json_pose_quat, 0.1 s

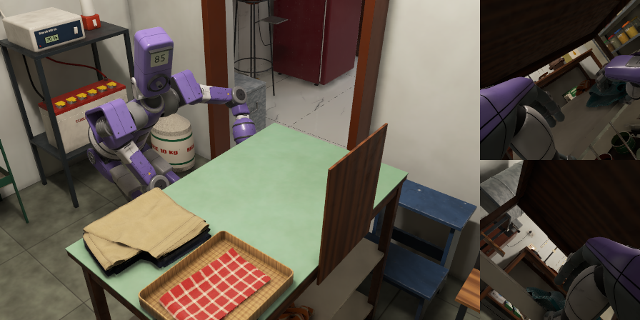R 592 75 443, 86 -19 -47, 49 5 87, 38, tips 15 20 124, 21 73 125, 4 73 125, -12 73 122. L 515 264 479, 54 -35 -77, -64 43 -64, 50, tips 15 -14 124, 21 -79 125, 4 -79 125, -12 -80 122. Base. Camera 1606 -1075 1766, -56 63 -54, 75 66 -2
{"right": {"position": [0.592, 0.075, 0.443], "rotation": [0.427, 0.624, 0.587, 0.289], "gripper": 0.038, "thumb": [0.015, 0.020, 0.124], "index": [0.021, 0.073, 0.125], "middle": [0.004, 0.073, 0.125], "ring": [-0.012, 0.073, 0.122]}, "left": {"position": [0.515, 0.264, 0.479], "rotation": [0.163, -0.443, 0.829, -0.301], "gripper": 0.050, "thumb": [0.015, -0.014, 0.124], "index": [0.021, -0.079, 0.125], "middle": [0.004, -0.079, 0.125], "ring": [-0.012, -0.080, 0.122]}, "base": [0.000, 0.000, 0.000]}

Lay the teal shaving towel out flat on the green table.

{"right": {"position": [0.592, 0.075, 0.441], "gripper": 0.031, "thumb": [0.015, 0.024, 0.124], "index": [0.021, 0.069, 0.125], "middle": [0.004, 0.068, 0.125], "ring": [-0.012, 0.067, 0.122]}, "left": {"index": [0.021, -0.080, 0.125]}}
